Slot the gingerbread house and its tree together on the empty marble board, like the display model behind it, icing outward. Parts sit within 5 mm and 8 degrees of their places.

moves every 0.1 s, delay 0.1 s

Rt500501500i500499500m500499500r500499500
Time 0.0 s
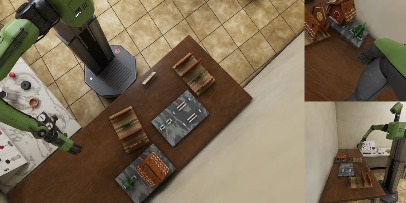C581 R397800240500600500575500434096t515488623i521606624m504606625r487607622e346695288

R501498499499498500500t500509501i500491501m500491500r500491500
R502496497499496500500t500511501i500487501m500488500r500488500
R502493495498493500500t500515501i500486501m500488500r500488500
R503491493497490501500t500513500i500488500m500488500r500488500
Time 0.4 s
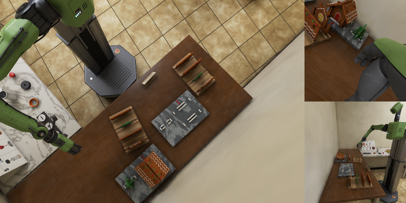C581 R398799239500600498579499439080t515499624i521593625m504595625r488595622e346695288

R504489491496487501500t500513500i500488500m500488500r500488500
R505487490495485500500t500513500i500489500m500488500r500488500
R505485489494484500500t500513500i500488500m500488500r500488500
R504483489494483500500t500511500i500488500m500488500r500488500
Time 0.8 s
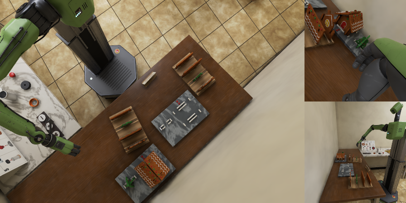C581 R399794235500600491590496456050t515515624i521579626m504581625r488581622e347694287

R503483490494483500500t500509500i500494500m500489500r500489500
R503482490493483500500t500502500i500495500m500495500r500495500
R503482490493483500500t500502500m500496500r500497500
R502482490493483500500t500502499i500497499m500499499
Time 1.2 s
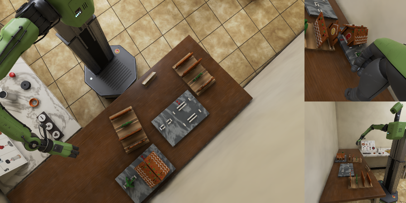C581 R401787230503599483597493478034t515522624i521571626m504571625r488571622e347692287

R502481491492483500500t501512498i500493499m500496499
R502481492492484500500t500503500i500497500m500499500r500499500
R501480492492484499500t501509498i500494499m500497500
R501480493492484499500t499495501i500504500m500501500
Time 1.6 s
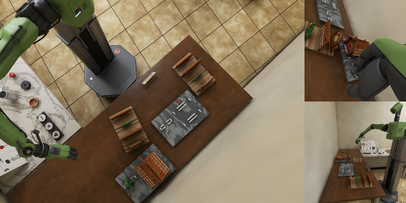C581 R402778226510596472599492506024t516529624i521565625m504568625r488570622e349690286

R500480493492484499500m500501500
R500480493492484499500i500505501
R499480494492484499500
R499479495492484499500
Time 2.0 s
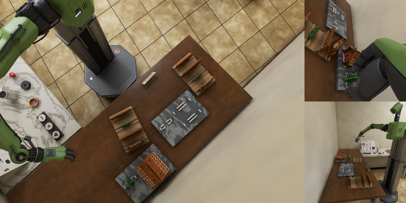C581 R402769222519592465595492530030t515525624i521570625m504569625r488570622e350688286

R499479495491484499500
R499480496492485499500
R498483497493487500500
R498486498494488500500
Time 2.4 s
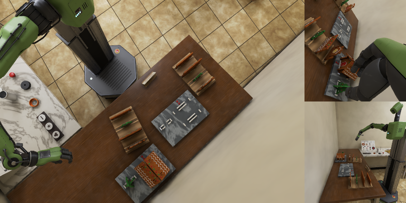C581 R401761220528587459586496551030t515524624i521569625m504569625r488570622e351685286

R499489499495491500500
R499491499496493500500
R499494499498496500500
R500498500
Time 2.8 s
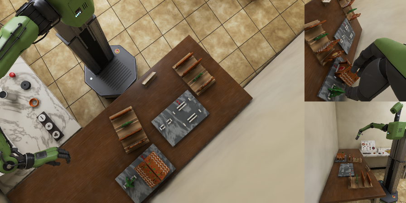C581 R401757220533584458580499560030t515524624i521569625m504569625r488570622e352684285

hold
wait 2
B500500496
B500500485
B500500470
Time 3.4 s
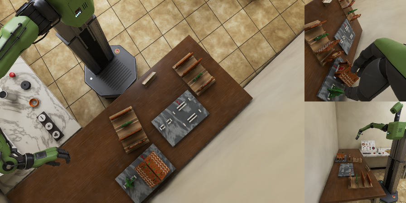C581 R400757220532584457581499559030t515524624i521569625m504569625r488570622e350684286

R497500500 B500500455
B500500443
B500500433
R499499501 B500500428
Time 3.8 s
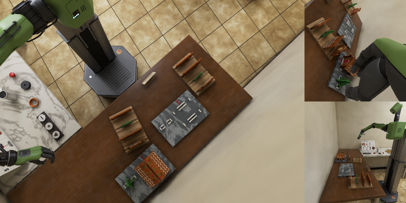C581 R374757222526584453588499548030t515524624i521569625m504569625r488570622e333684296

R500499501 B500500425
B500500426
B500500429
B500500436
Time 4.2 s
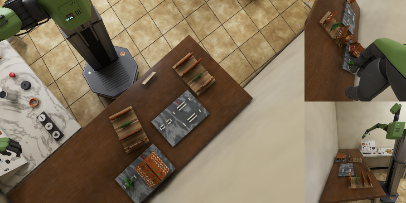C581 R335757233516584449596499528030t515524624i521569625m504569625r488570622e311684314

B500500446
B500500459
R502500499 B500500473
R503500499 B501500488
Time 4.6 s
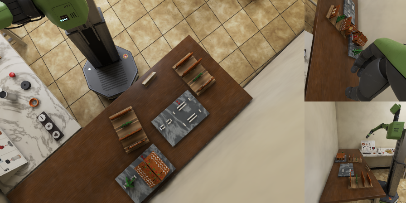C581 R311757245508584447599499513030t515524624i521569625m504569625r488570622e300684327

R503500498 B508500497
R503500498 B523500501
B538500501
B548500501
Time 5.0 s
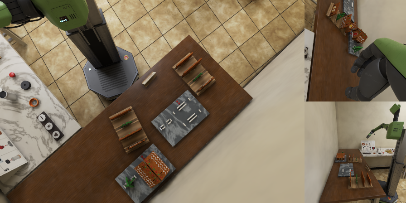C581 R311756242508584446599499512030t515524624i521569625m504569625r488570622e303684319

B548500501
B540500500
B524500500
B508500502
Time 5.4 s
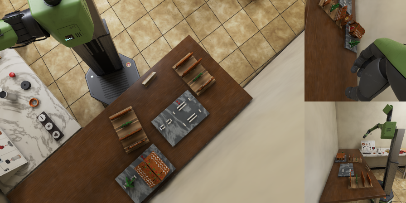C581 R319758221507585448599499512030t515524624i521569625m504569625r488570622e308684303

B500500508
B498500519
B499500532
R504502494 B500500543
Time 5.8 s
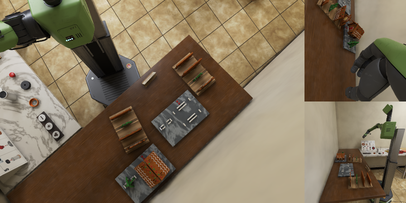C581 R323757221509584447599499515030t515524624i521569625m504569625r488570622e312684299

B501500552
B501500560
R501498502 B500500567
R501498502500499500500 B500500573
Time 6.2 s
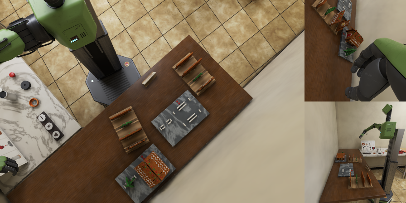C581 R351757207517584449595499531030t515524624i521569625m504569625r488570622e328684282

B500500578
B500500580
R502500499 B500500582
B500500581
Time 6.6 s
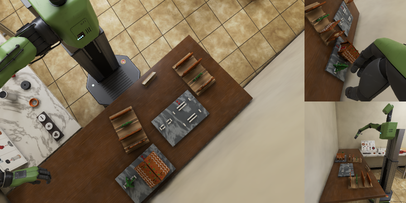C581 R386757198528585454587499550030t515524624i521569625m504569625r488570622e346684269

B500500580
B500500576
B500500572
B500500565
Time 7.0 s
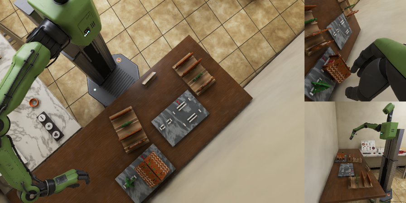C581 R434757198538585463571499570030t515524624i521569625m504569625r488570622e380684255

R499500500 B500500557
B500500548
B500500538
R498499500 B500500528
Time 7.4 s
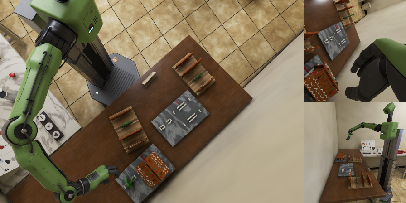C581 R463757203544585469559499581030t515524624i521569625m504569625r488570622e399684252

B500500516
R498500499
hold
hold
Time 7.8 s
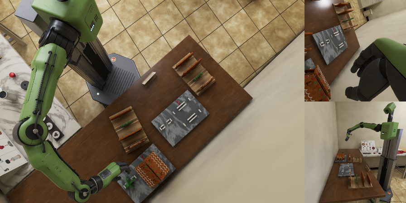C581 R471757205545585471555499583030t515524624i521569625m504569625r488570622e403685251

hold
hold
hold
R500501500
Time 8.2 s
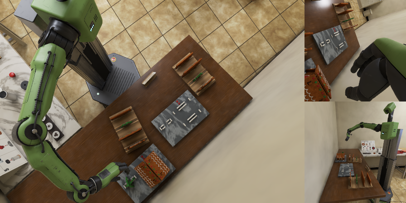C581 R470757205545585471555499583030t515524624i521569625m504569625r488570622e402685251

R500504500e500504500
R500509500e500509500
R500513500e500513500
R501516500e500516500
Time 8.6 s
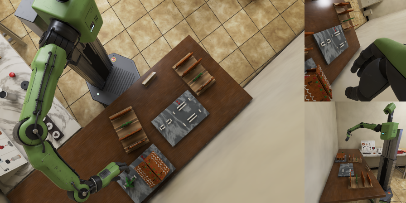C581 R470760205545584471556499583030t515524624i521569625m504569625r488570622e402688251

R501520500e500520500
R500524500e500523500
R500526500e499524500
R500528500e499524500
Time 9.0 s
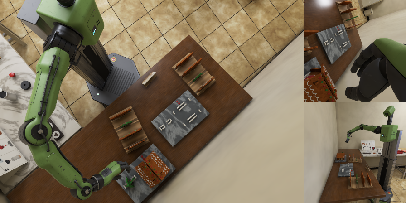C581 R470769205545584471556499583030t515524624i521569625m504569625r488570622e402697251

R500527500e499524500
R500525500e500523500
R501523500e500523500
R501522499e500522500
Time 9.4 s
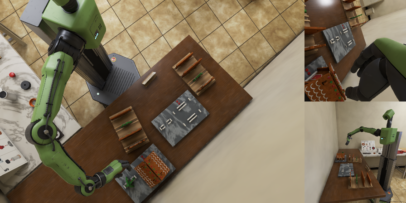C581 R470780205545584471556499583030t515524624i521569625m504569625r488570622e402708251

R501524499e500523500
R500525499e500523500
R500525500e500523500
R501523500e500523500
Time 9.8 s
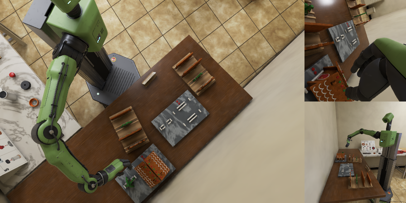C581 R470790205545584470556500583030t515524624i521569625m504569625r488570622e402718251

R501522500e500522500
R501522499e500522500
R500523499e500523500
R500523500e500523500
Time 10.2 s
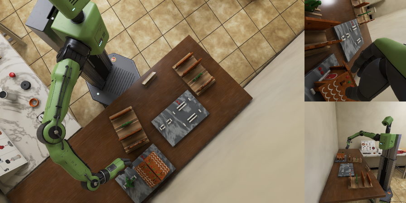C581 R470800205545584470556499583030t515524624i521569625m504569625r488570622e402728251

R501525500e500523500
R501525500e500523500
R501523500e500523500
R500523499e500523500
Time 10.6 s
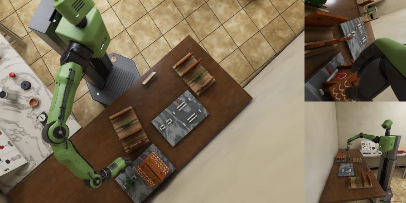C581 R470810205545584470556499583030t515524624i521569625m504569625r488570622e402738251

R500524499e500523500
R500524499e500523500
R501523500e500523500
R501523500e500523500
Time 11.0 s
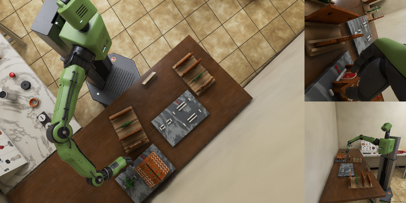C581 R470820205545584470556499583030t515524624i521569625m504569625r488570622e402748251

R501524500e500523500
R500523500e500523500
R500521499e500522500
R501518499e501521500
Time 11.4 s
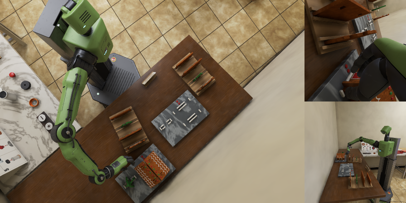C581 R470829205545584471556499583030t515524624i521569625m504569625r488570622e402755251

R501513500e501516500
R500509501e500510500
R500504501e500504500
hold
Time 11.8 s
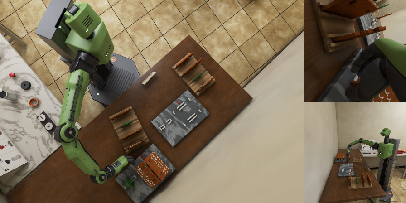C581 R470835205545584471555499583030t515524624i521569625m504569625r488570622e402762251

hold
hold
R498494498499497499500
R495486496498494497500
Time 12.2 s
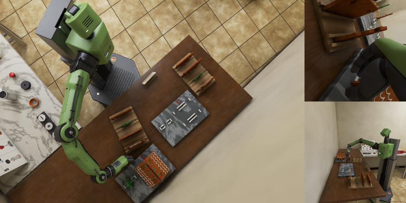C581 R470834205546584471554499584030t515524624i521569625m504569625r488570622e402762251

R494481496497491496500
R494481498496489497500
R495479501495486497500
R496478503495484497500
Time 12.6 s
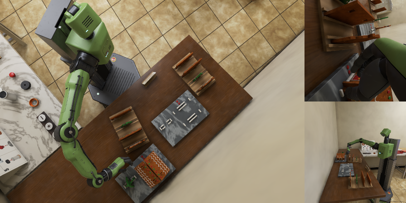C581 R467826204554580475540501592030t515524624i521569625m504569625r488570622e403761251

R498478505495483498500
R499479507495483499500
R501480509496483499500
R501481510497484499500
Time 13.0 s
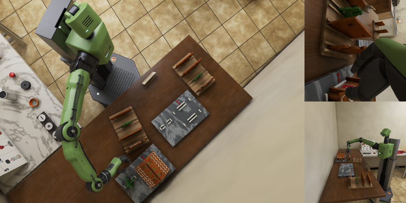C581 R467816207562577484517507598030t515524624i521569625m504569625r488570622e407757252

R502482511497483500500
R503482512497483500500
R504483514497482500500
R505483515498481500500
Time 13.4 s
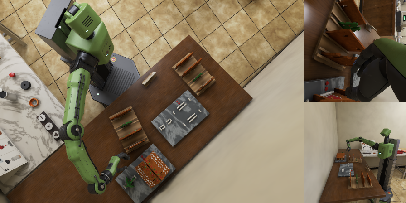C581 R468810211564576494495511599030t515524624i521569625m504569625r488570622e412754252

R506484517499481501500
R506485518500481501500
R507487519500481502500
R507490519501482502500
